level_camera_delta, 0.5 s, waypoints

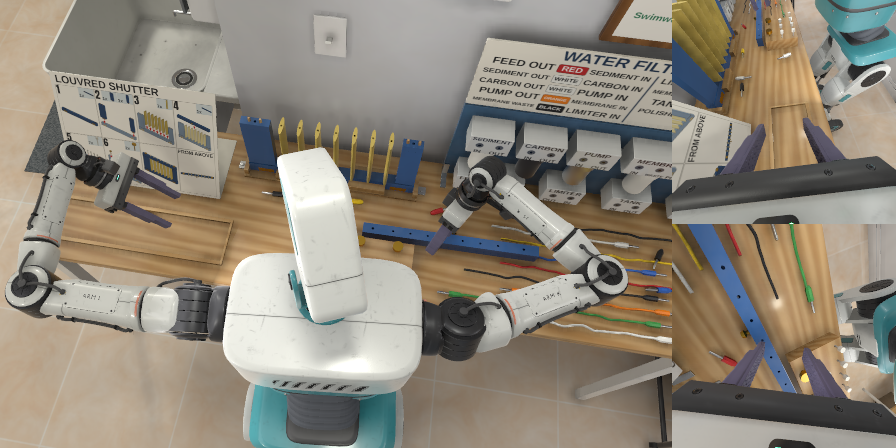R 262 1243 536, -23 96 -17, -61 -28 -74, 70. L -402 1194 594, 66 75 -10, -15 0 -99, 70. Base. Camera 2106, 0 91 42, 100 0 0

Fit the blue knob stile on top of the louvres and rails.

R480514508505463477500 L500500500500500500500 B500500500
